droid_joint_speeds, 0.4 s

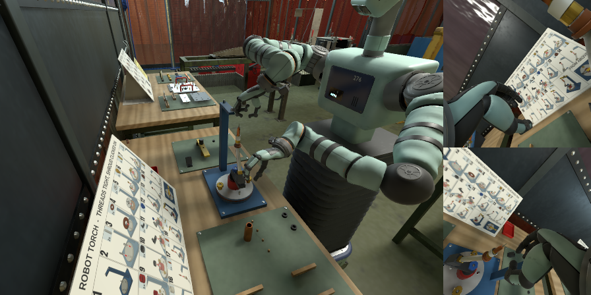R joints 101 33 -76 100 109 -127 155, 493 -10 327, 2 -1 -100, 91 -42 3, 9, tips 14 24 90, 15 54 92, 6 36 58. L joints 58 44 -69 116 35 -120 131, 533 149 206, 52 19 -84, -81 -20 -55, 35, tips 13 -16 105, 20 -63 105, 5 -63 105. Torso joints 286. Base. Camera 781 569 624, -28 -79 -55, -95 32 1

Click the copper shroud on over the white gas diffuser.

[-0.14, 0.59, -0.01, 1.02, 0.00, 0.06, 0.18, 0.89, 0.000, 0.000, 0.000, 0.000, 0.000, 0.000, 0.000, 0.000, 0.003, 0.11, 0.35, -0.13, -0.23, 0.23, 1.10, -0.58, 0.57, 0.000, 0.000, 0.000, 0.000, 0.000, 0.000, 0.000, 0.000, 0.000, 0.002, 0.000, 0.000, 0.000]
